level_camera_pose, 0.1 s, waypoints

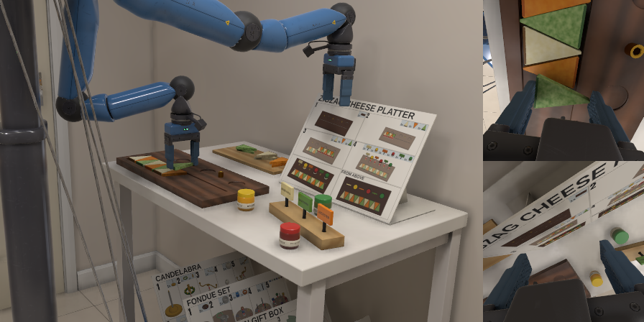R 271 248 1597, 0 100 0, 30 0 -95, 94. L -167 461 1662, 0 100 1, 84 -1 54, 71. Base. Camera 520, 1 26 96, 100 -2 0
R568562649500600500530500405094 L458615665500600501584499554071 B500500500

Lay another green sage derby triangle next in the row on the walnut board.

L456616661500600500580500560070 B500501500
